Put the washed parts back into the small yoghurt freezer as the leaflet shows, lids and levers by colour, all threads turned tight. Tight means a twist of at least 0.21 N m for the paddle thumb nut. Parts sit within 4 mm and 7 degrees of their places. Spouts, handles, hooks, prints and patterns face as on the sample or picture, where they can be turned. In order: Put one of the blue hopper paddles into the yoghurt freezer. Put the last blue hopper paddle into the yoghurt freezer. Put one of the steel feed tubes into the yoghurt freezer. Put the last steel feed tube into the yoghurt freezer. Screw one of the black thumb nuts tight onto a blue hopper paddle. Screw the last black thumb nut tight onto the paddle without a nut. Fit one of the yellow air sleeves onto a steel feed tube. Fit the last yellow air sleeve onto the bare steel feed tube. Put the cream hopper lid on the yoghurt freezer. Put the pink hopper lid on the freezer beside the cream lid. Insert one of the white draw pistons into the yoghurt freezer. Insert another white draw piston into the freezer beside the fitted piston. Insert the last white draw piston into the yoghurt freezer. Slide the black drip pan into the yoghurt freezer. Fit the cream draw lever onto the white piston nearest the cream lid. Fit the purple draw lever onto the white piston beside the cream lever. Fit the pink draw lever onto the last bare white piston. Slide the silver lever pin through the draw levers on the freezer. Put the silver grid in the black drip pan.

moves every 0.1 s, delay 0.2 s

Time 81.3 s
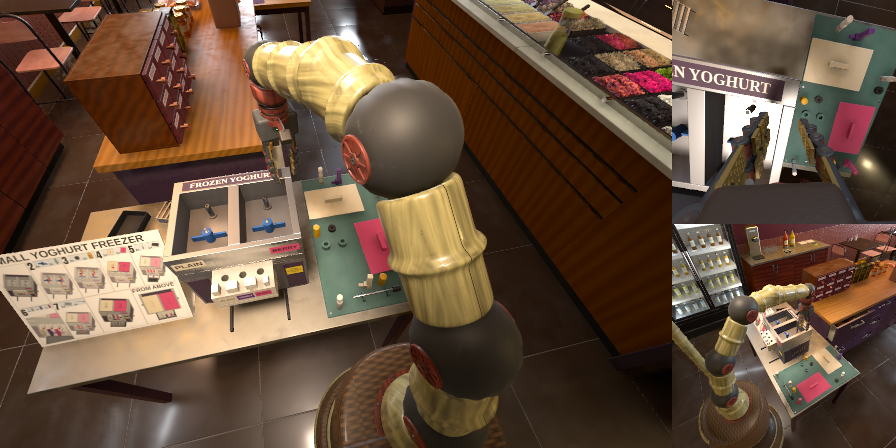C555 R468637397498600500588502547042e518543307

R546530519501492500500
R545534518501493500500
R544535517501494500500
R543536517501496499500
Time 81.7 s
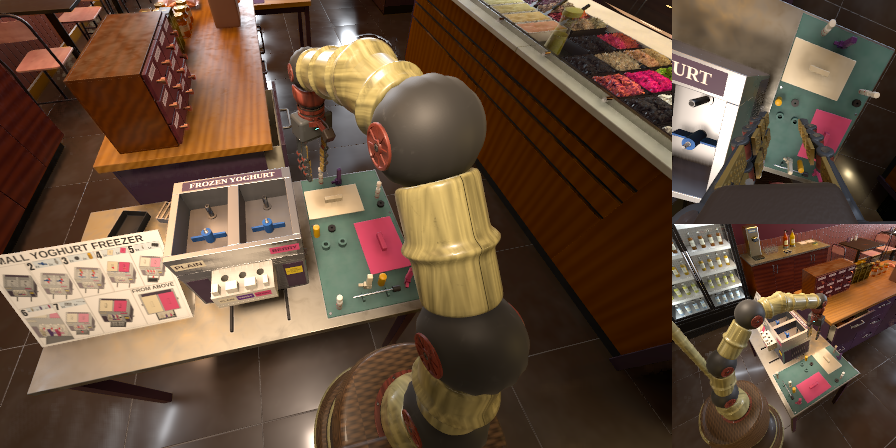C555 R487647406498600500581502559042e524546312

R543536517501497499500
R543536516500497500500
R543536516500497500500
R543535517501498500500
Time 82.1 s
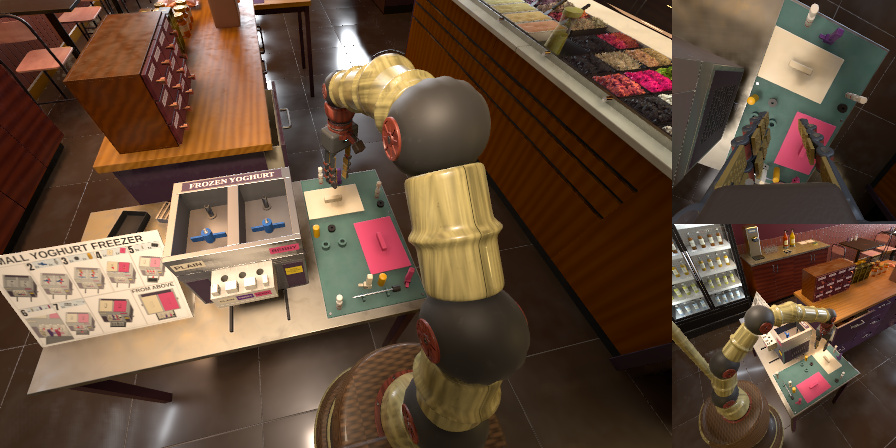C555 R504662413498600500577501563042e529551320

R543535517501498500500
R542536516501497500500
R541538517501496499500
R539538518501496499500
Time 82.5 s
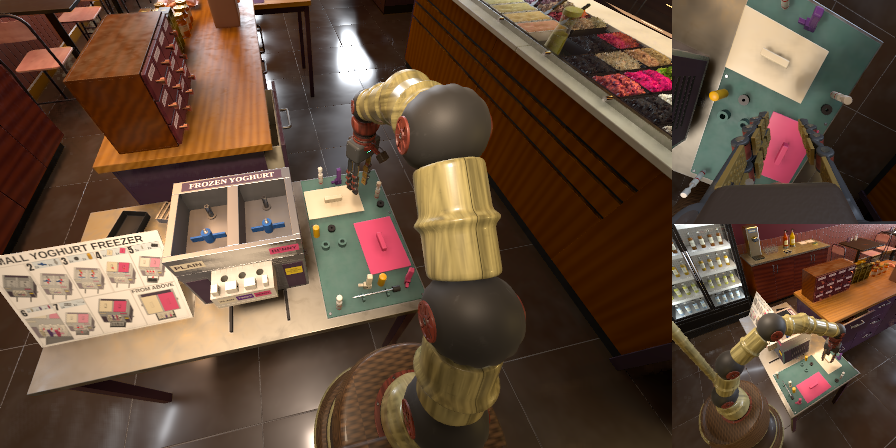C555 R521677420498600500575502566042e535559330

R537540518501494500500
R532541519501492500500
R526541518501490500500
R515536512501491500500
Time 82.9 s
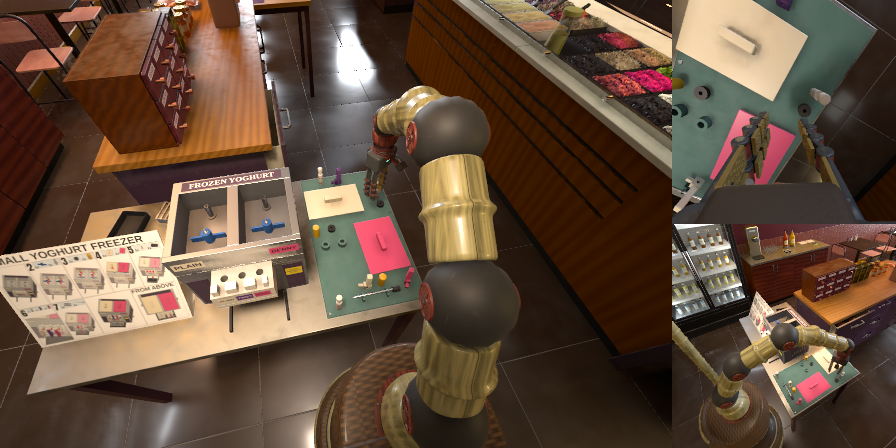C555 R536694428498600500570502571042e542570340

R506528505501494500500
R499514500
R498504499501499499500
hold
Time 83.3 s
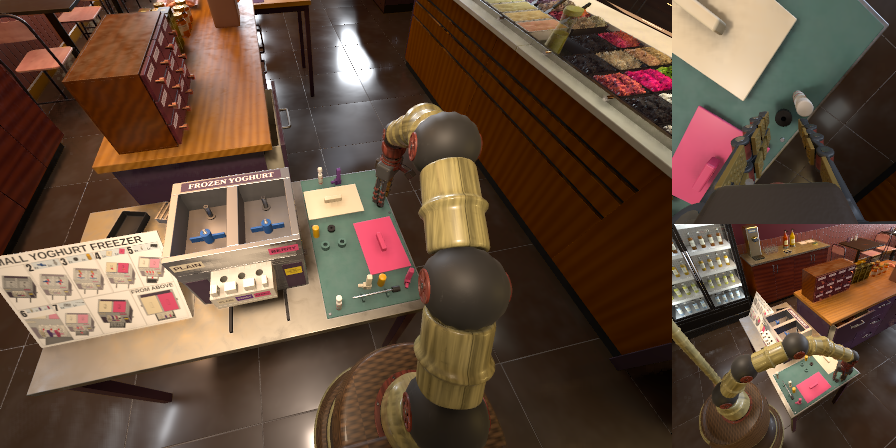C555 R542708432497600500562502578042e543579345

hold
hold
hold
hold
R499497499
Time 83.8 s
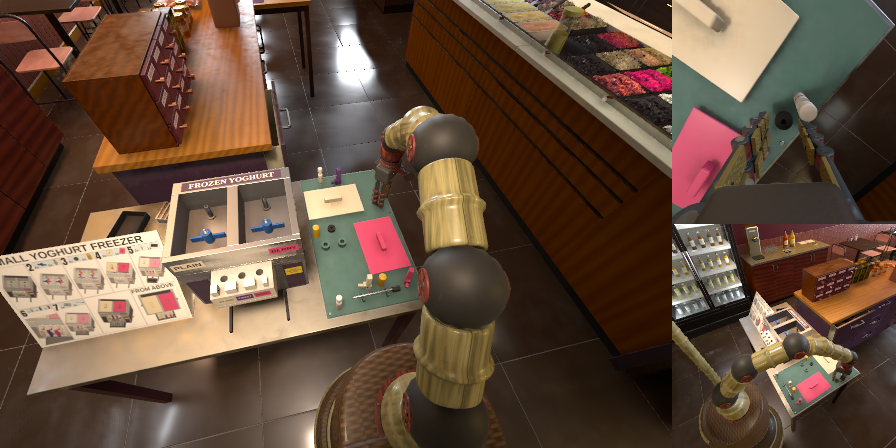C555 R542709432498600500562501579042e543579346

hold
hold
hold
R500505499
R500511499500500499500
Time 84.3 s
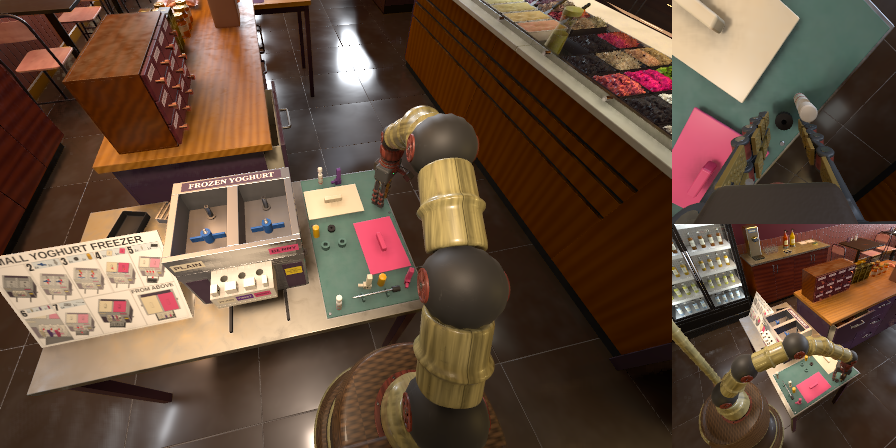C555 R541708432498600500562501579042e543579345

R499515498
R499511499
R500506499
hold
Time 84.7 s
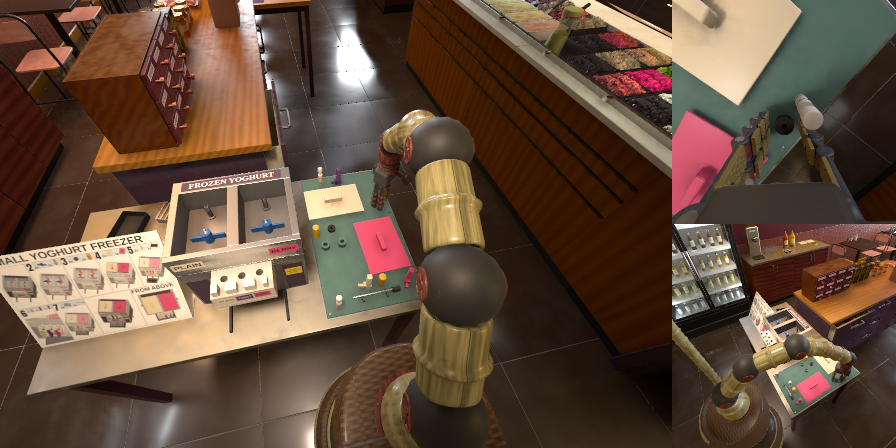C555 R541714432499600500562501579042e543582347

hold
hold
R500498499501500500460
R500498499501500500460
R500498499500500500460
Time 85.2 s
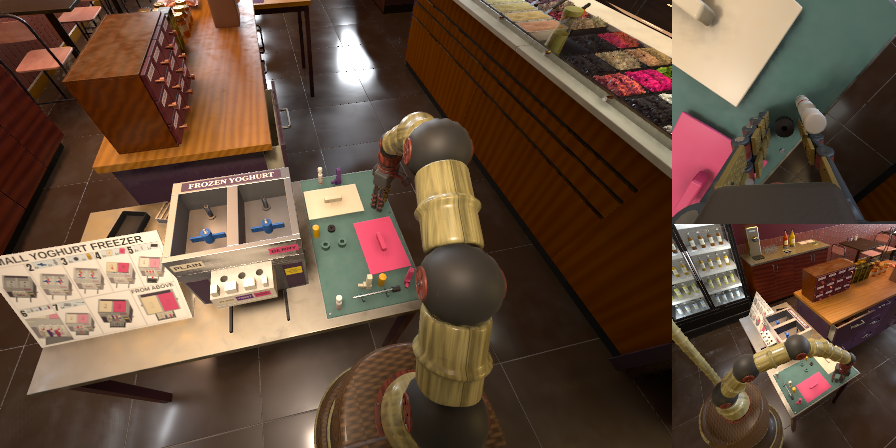C555 R541715432499600501562500579042e543582347

hold
R500498499500500500460
hold
hold
